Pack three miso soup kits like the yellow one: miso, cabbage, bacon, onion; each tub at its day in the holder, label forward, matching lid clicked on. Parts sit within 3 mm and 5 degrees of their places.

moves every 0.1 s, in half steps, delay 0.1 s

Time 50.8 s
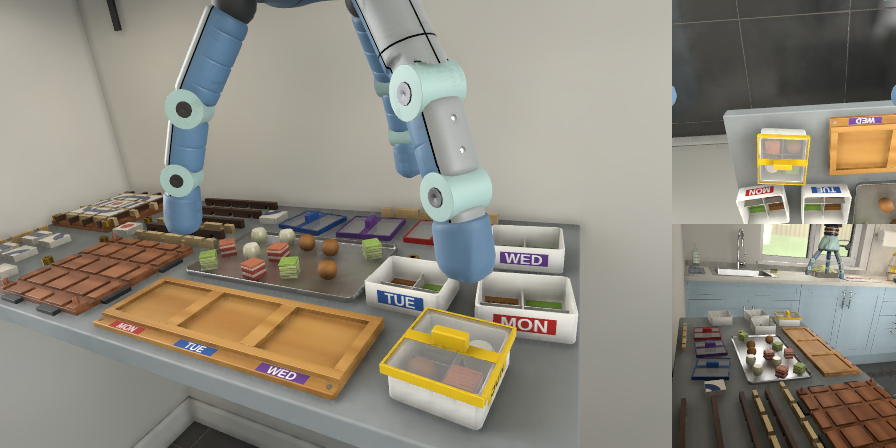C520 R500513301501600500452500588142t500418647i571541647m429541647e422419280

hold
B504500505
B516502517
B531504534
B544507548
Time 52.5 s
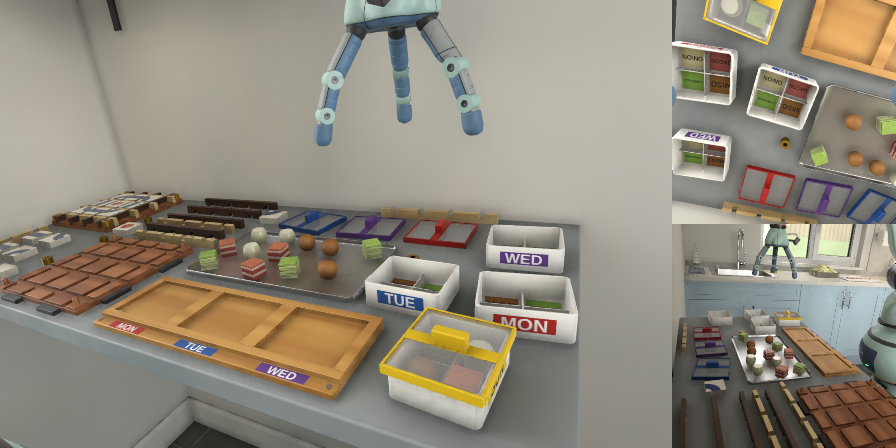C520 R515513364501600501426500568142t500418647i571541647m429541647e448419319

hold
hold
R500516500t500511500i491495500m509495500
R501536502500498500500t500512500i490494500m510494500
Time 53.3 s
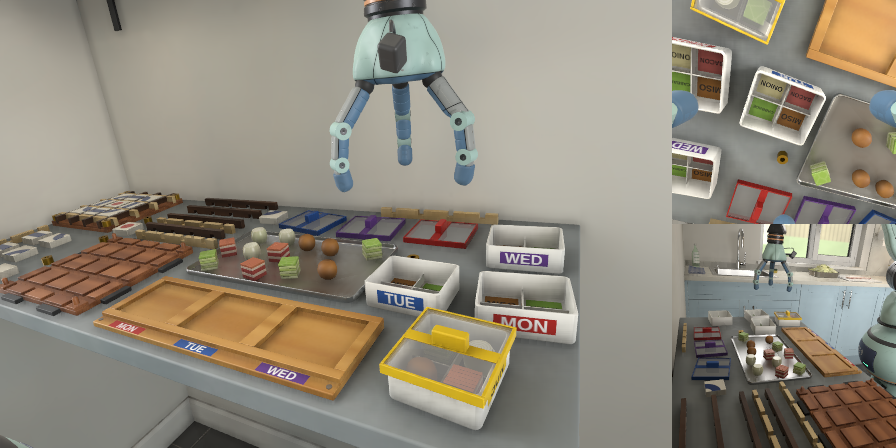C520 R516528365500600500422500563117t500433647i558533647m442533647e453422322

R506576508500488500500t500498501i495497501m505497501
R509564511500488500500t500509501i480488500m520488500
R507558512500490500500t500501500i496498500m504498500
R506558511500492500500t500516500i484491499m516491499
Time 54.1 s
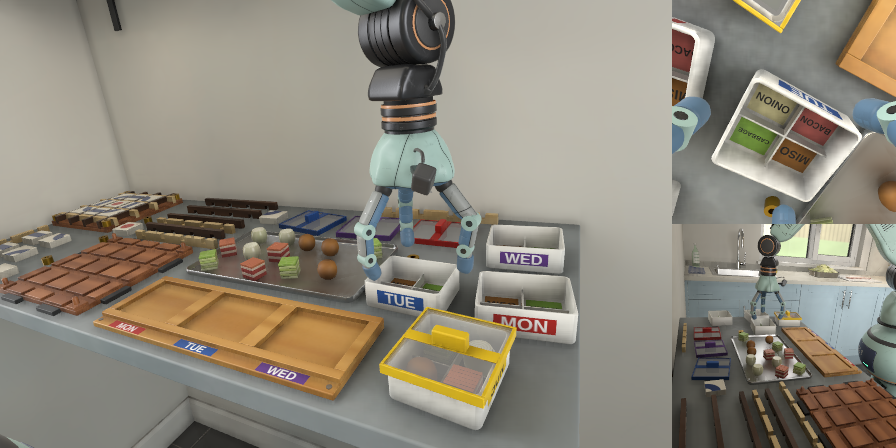C520 R518554368500600500414500551105t500438647i552530647m448530647e466433332

hold
hold
R500518510
R499534521t500502500i499499500m501499500
R499540518
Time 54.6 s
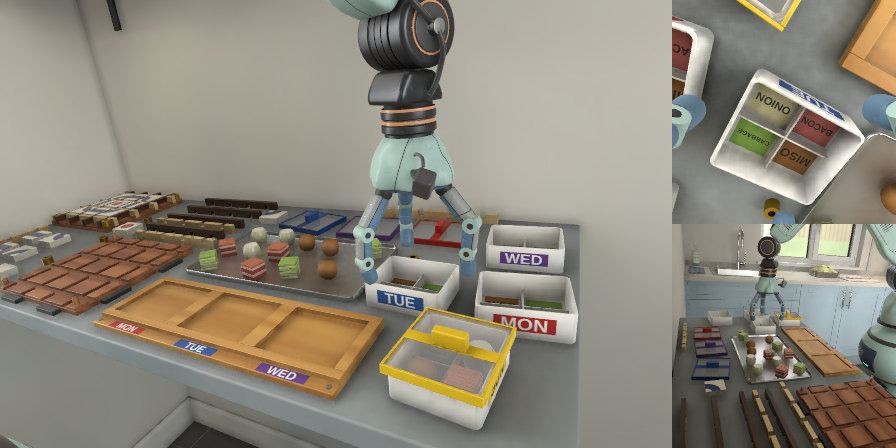C520 R518556369500600500414500551111t500437647i555531647m445531647e467434333

R500538510
R500522503i499500500m501500500
hold
R497500500
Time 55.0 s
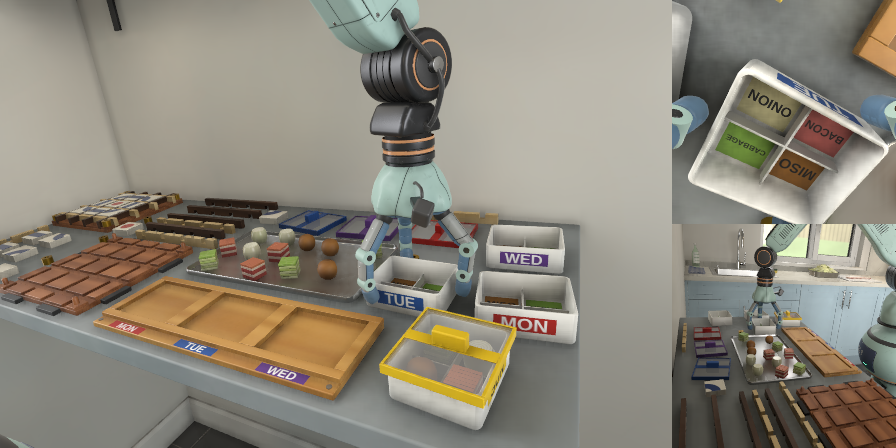C520 R519563372500600500414500551108t500438647i554531647m446531647e470438337

Rt500505500i495497500m505497500
R500500500t500511500i489494500m511494500
hold
Rt500499500i498499500m502499500
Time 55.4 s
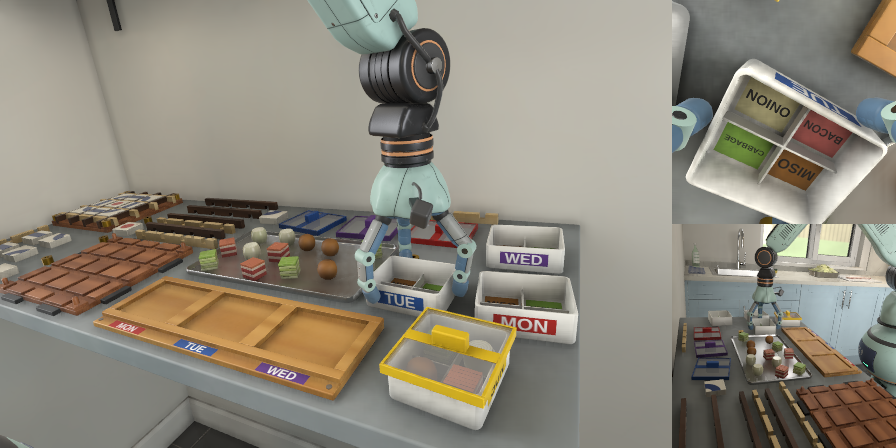C520 R518563372500600500414500551098t500443647i550529646m450529646e470438337

Rt500499500i495497500m505497500
hold
Rt500502500
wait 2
R492478499
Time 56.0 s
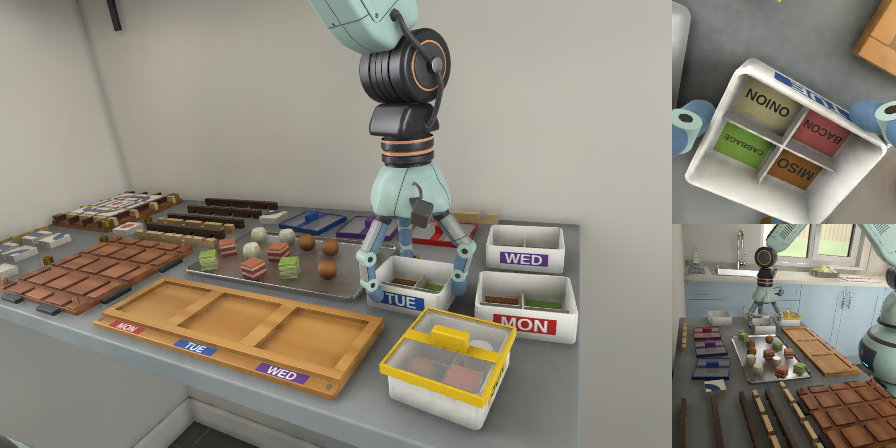C520 R518563371500600500414500551096t500443647i548527646m452527646e470438337

R479458499
R447454494
R414464492500498500500m505499500
R390478491500496500500i495499500
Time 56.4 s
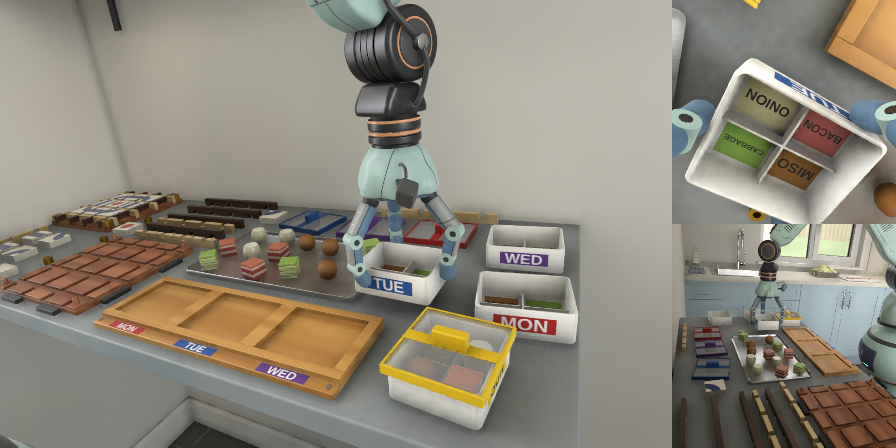C520 R513557371500600500414500551096t500443647i548527646m452527646e464433334

R383494489
R382500487500496500500
R380502489
R378504488500496503500
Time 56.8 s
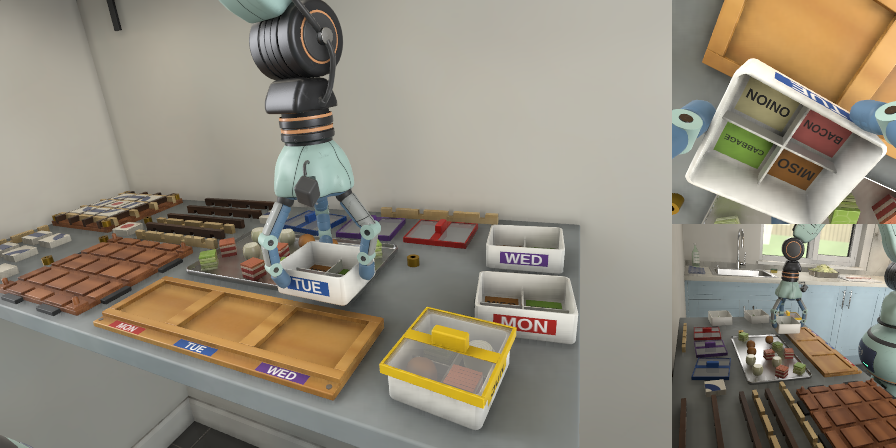C520 R488554369501600500413501549096t500444647i548527646m452527646e450424329

R386506489
R410510490498498501500
R441512494
R470510498
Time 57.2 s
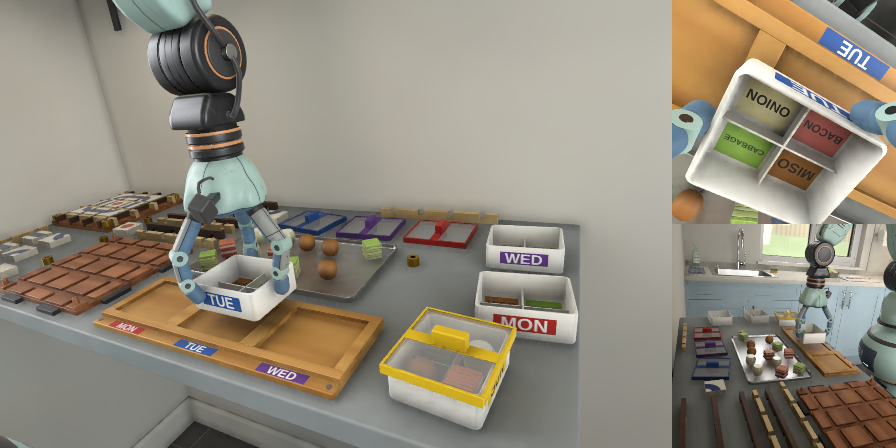C520 R464556366501600500412501547096t500444647i548527646m452527646e441420327

hold
R500500500
R500498500501498502500
R500500500
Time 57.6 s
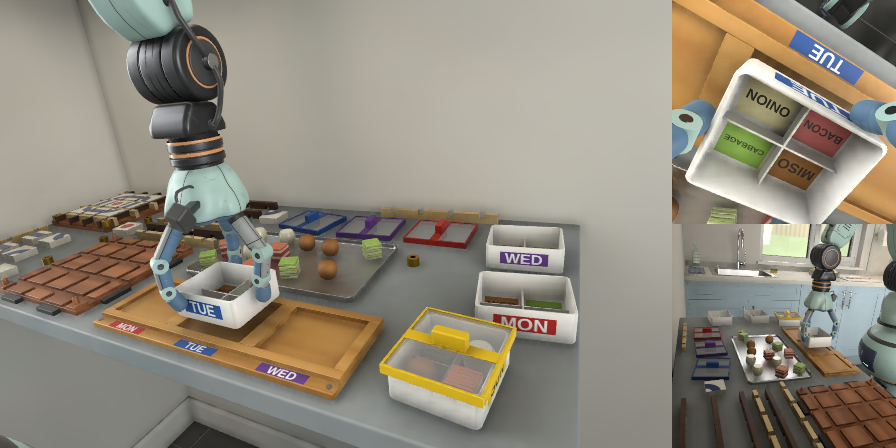C520 R460557366500600500412500547096t500444647i548527646m452527646e440419327

hold
hold
R500508500
R499518498
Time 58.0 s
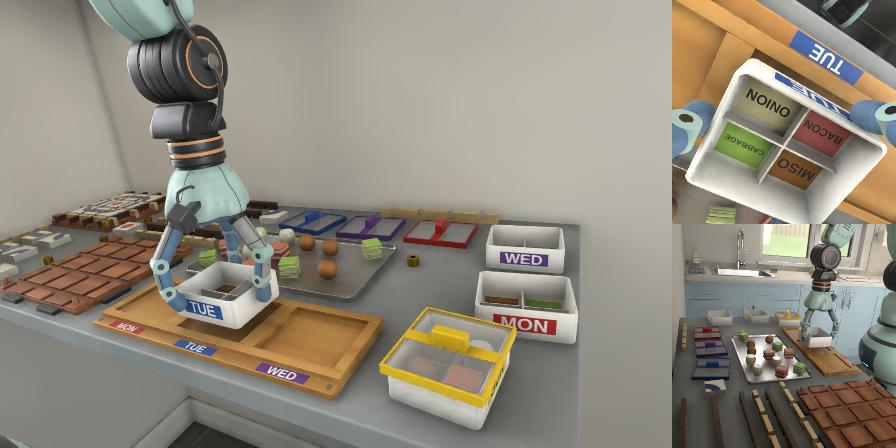C520 R460557366500600500411500546096t500444647i548527646m452527646e440419327

R497520497
R499516498
R500510500
R500506500t500501500i496499500m504499500
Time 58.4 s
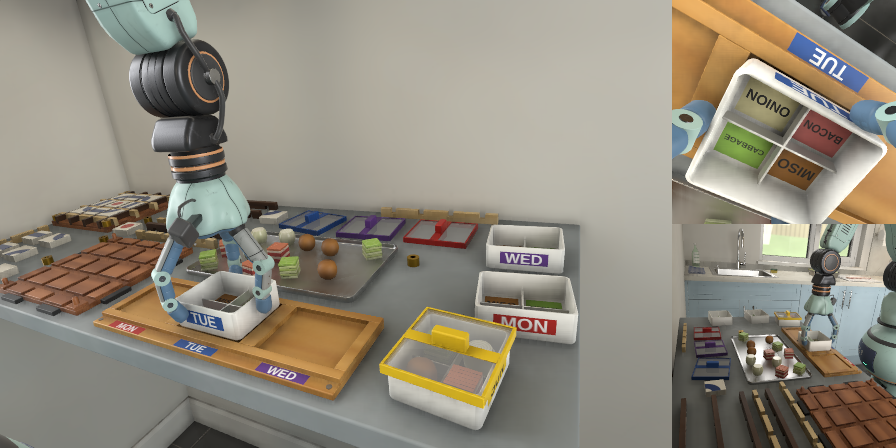C520 R460561365500600500411500546096t500444647i548527646m452527646e442421330

Ri499500500m501500500
Rt500499500i501501500m499501500
Rt500496500i503502500m497502500
hold
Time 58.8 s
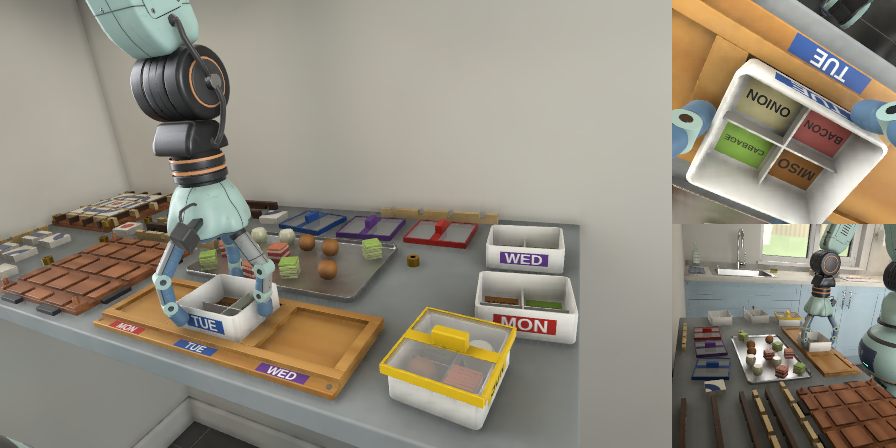C520 R460562365500600500411500546097t500444647i549528646m451528646e442421331

Rt500498500
hold
Ri501501500m499501500
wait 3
R501476502
R507452502t500496500i503502500m497502500
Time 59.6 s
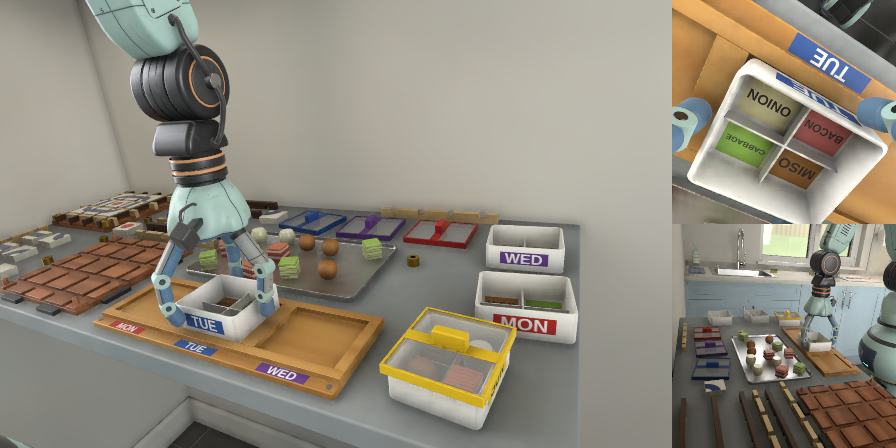C520 R460562365500600500411500546103t500441647i552530647m448530646e442421331

R529448505
R556458512i503502500m497502500
R587476522
R608494526500498500500
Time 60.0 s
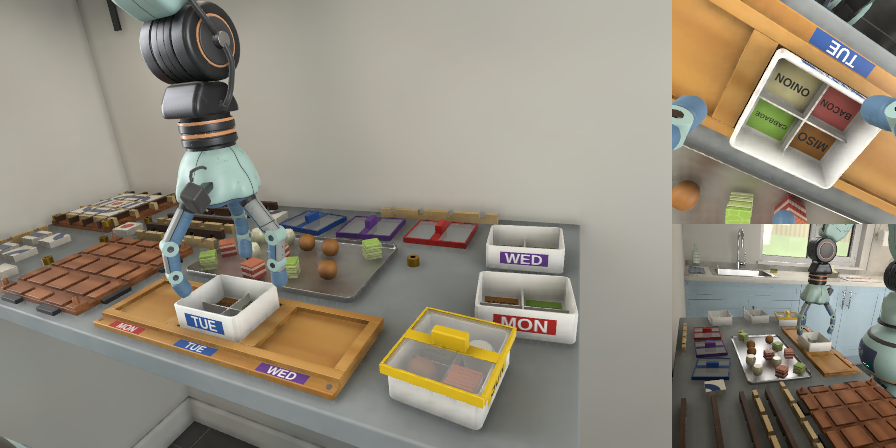C520 R466551367500600500411500546110t500437647i554531647m446531647e440418324

R617504527
R617506524499498498500
R617506524499498498500
R618504525500498497500
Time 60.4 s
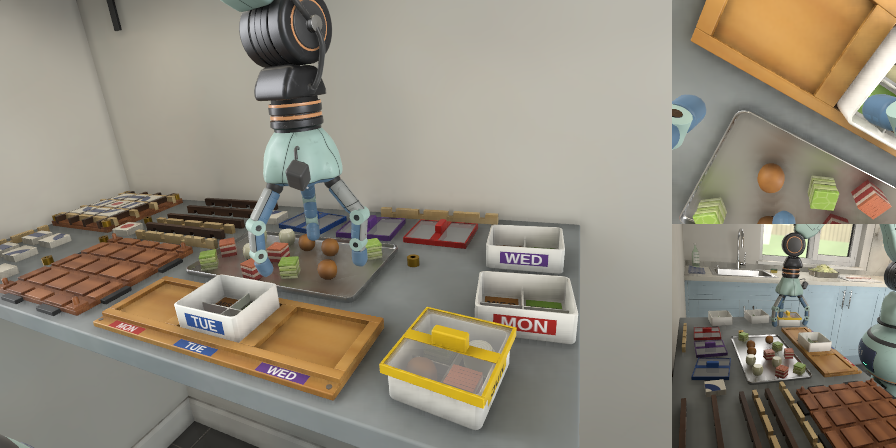C520 R491551372499600500411499545111t500437647i555532647m445532647e451424330

R619504527502496499500
R619506527
R619506527500498497500
R618504525500498497500
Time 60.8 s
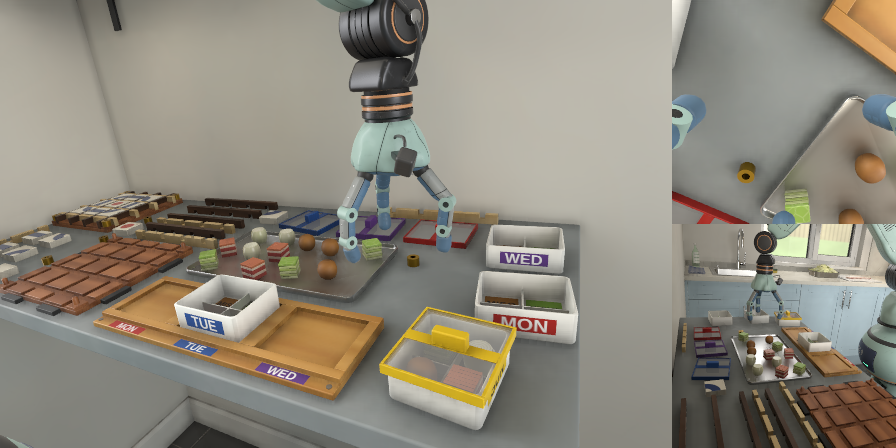C520 R517552378499600500410499543111t500437647i555532647m445532647e465434336

R618504525
R619506527502498499500
R617506527
R610506525500498497500
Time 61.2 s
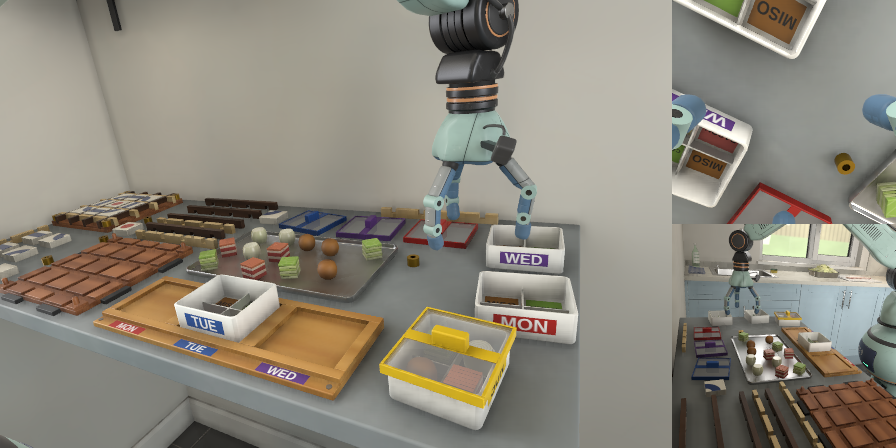C520 R543552384499600500409499542111t500437647i555532647m445532647e480450340

R586510521
R558514515
R528508509
R507502502
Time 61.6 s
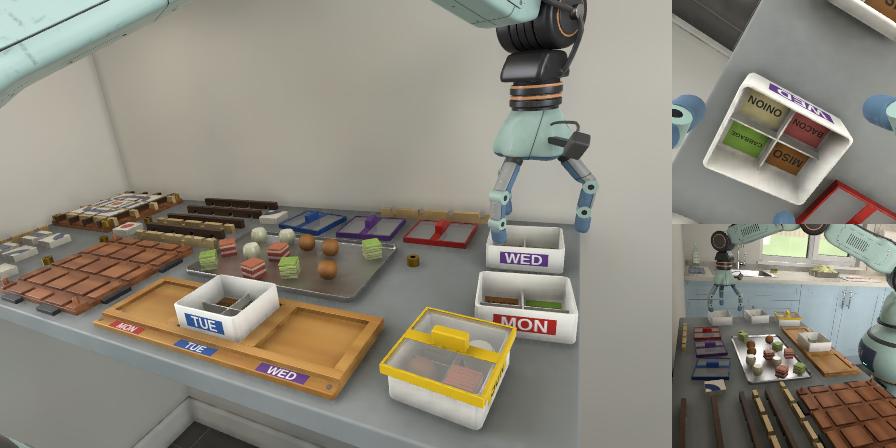C520 R562554388500600500409500541111t500437647i555532647m445532647e491469343

hold
R500500500
R500504503
R497518513
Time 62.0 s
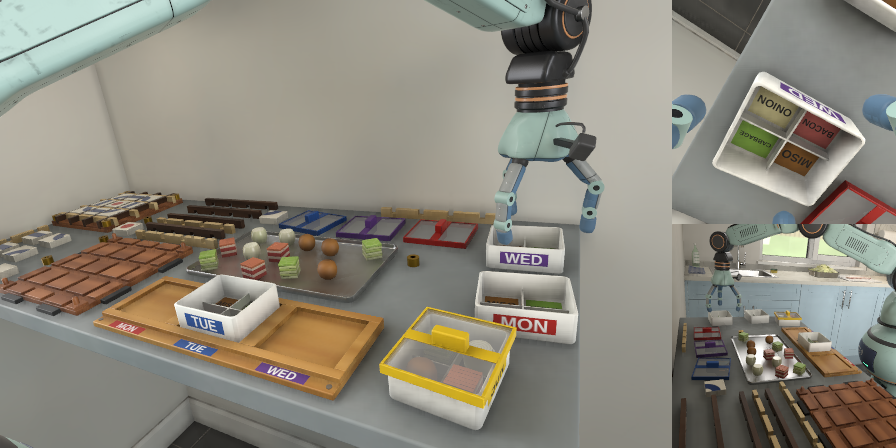C520 R563554388500600500409500541111t500437647i555532647m445532647e492470343

R494532521t500502500i498499500m502499500
R494538518
R496536511t500501500
R500524503
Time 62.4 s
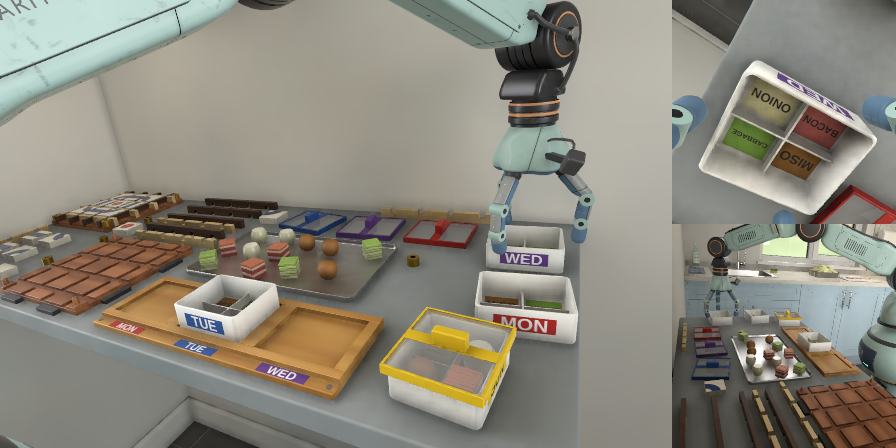C520 R562560391500600500409500541108t500438647i554531647m446531647e492474345

R500508500
hold
Rt500505500i495497500m505497500
Rt500511500i490494500m510494500
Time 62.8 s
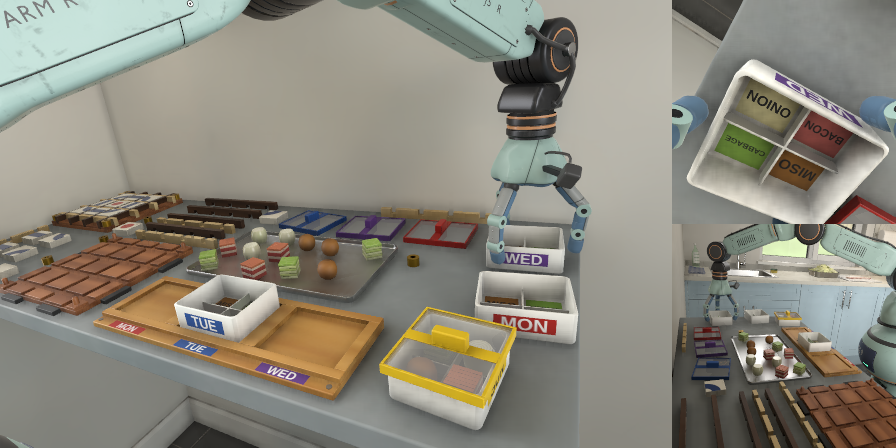C520 R562563392500600500409500541108t500438647i553531647m447531647e492475346

hold
Rt500507500i499500500m501500500
Rt500497500i496498500m505498500
Rt500498500i493496500m507496500
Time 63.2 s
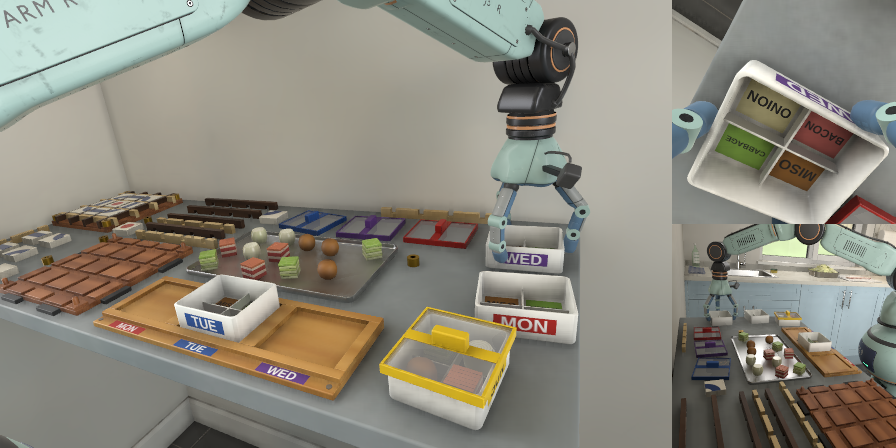C520 R562563392500600500409500541095t500446647i549528647m451528647e492475346

Rt500499500i491495500m509495500
Rt500502500i492496500m508496500
Rt500503500
Ri492498500
hold
R499496498
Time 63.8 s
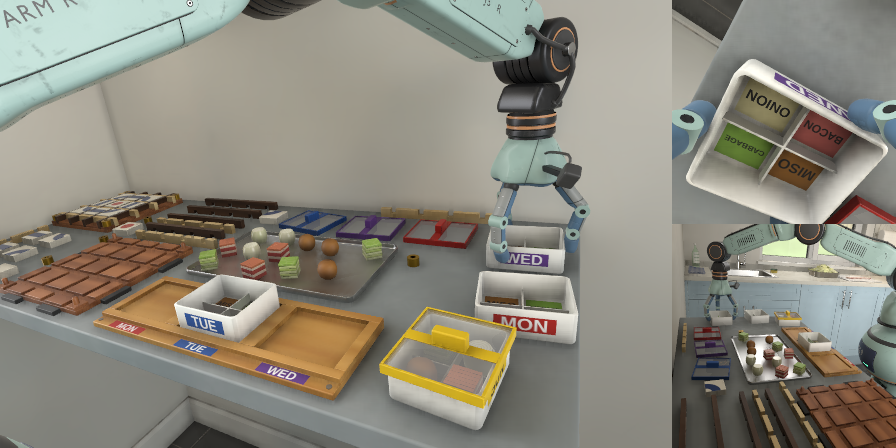C520 R562563392500600500409500541094t500444647i548526647m452526647e492475346

R495474497m508498500
R484452493
R454444475
R423448459
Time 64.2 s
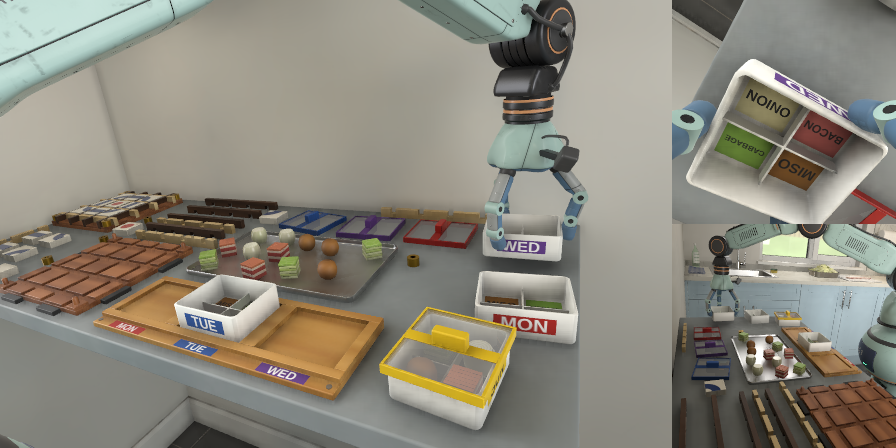C520 R559557390501600500409500541094t500444647i548526647m452526647e491470345

R400464447498502501500
R391484441498504501500
R387496440
R387498440500504503500
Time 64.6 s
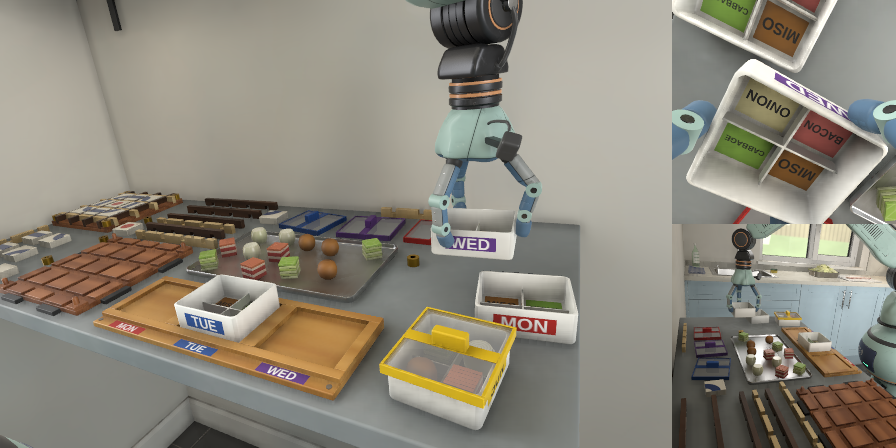C520 R537550379501600500409501542094t500444647i548526647m452526647e477445338

R385498441
R385498441498502501500
R386500438498502501500
R387500440498504501500
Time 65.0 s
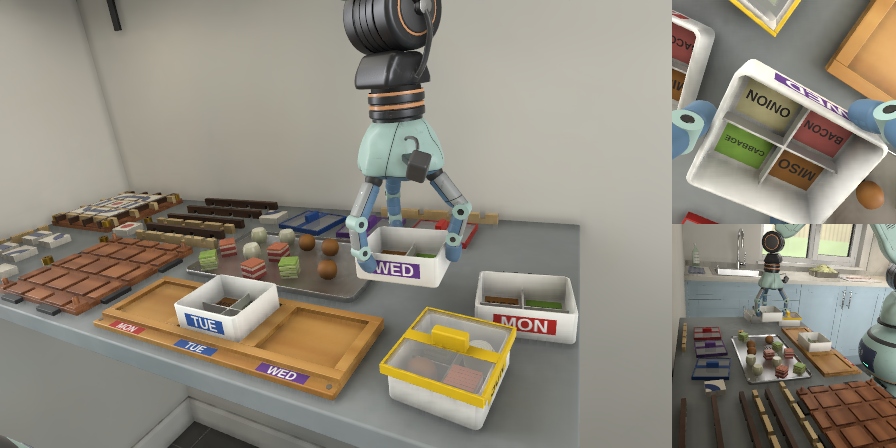C520 R513550365501600500410501544094t500444647i548526647m452526647e463430330

R391508441
R398518446500502503500
R427528461500502503500
R460534479498502501500
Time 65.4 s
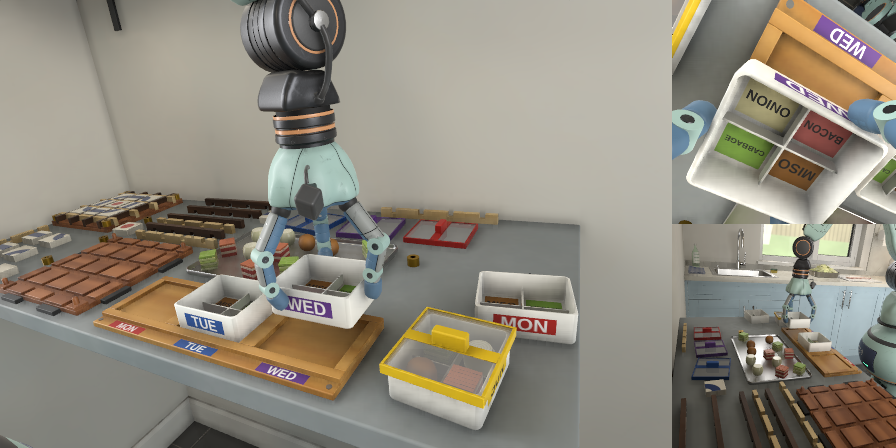C520 R490553353501600501411500546094t500444647i548526647m452526647e450421322

R482526491
hold
hold
hold
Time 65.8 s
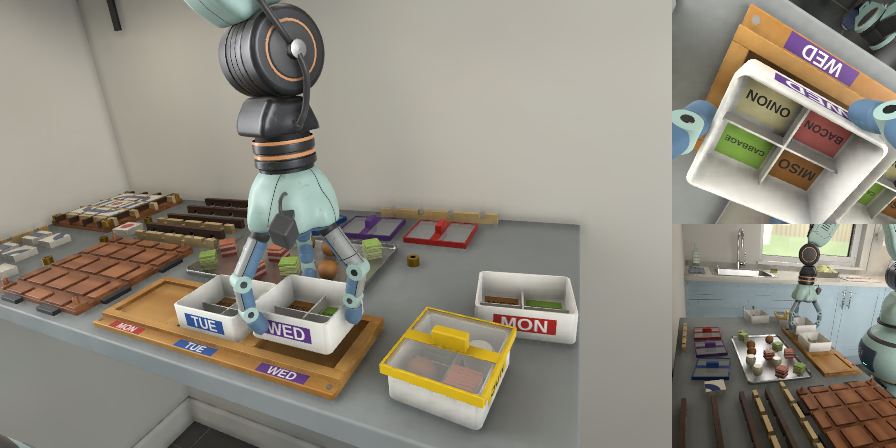C520 R486557351500600500412500547094t500444647i548526647m452526647e450421323

R503510500
R504518499
R503518497500502500500
R502514499m508499500
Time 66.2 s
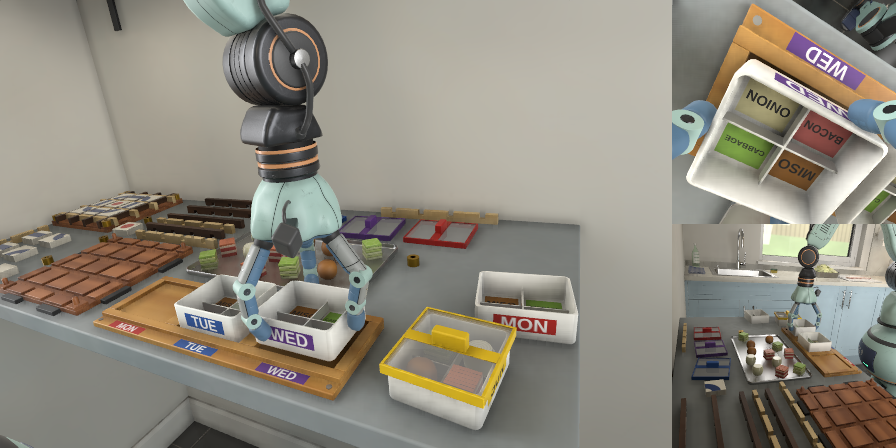C520 R487560351500600500412500547094t500444647i548526647m452526647e452422324

R500510500i492499500
R500508500t500502500i494499500m506499500
Rt500501500i498499500m502499500
R500500500t500499500i501500500m499500500
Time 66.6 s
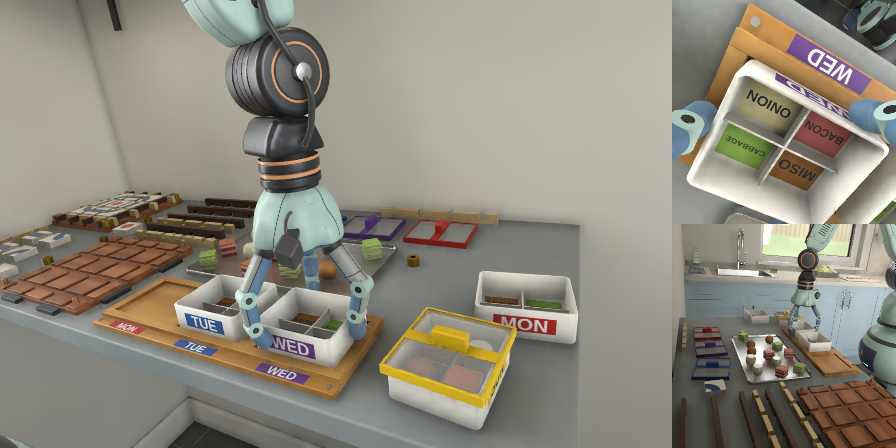C520 R487562351500600500412500548094t500445647i548526647m452526647e453423326

Rt500496500i503501500m497501500
Rt500496500i503502500m497502500
hold
Ri502502500m498502500
Ri501502500
hold
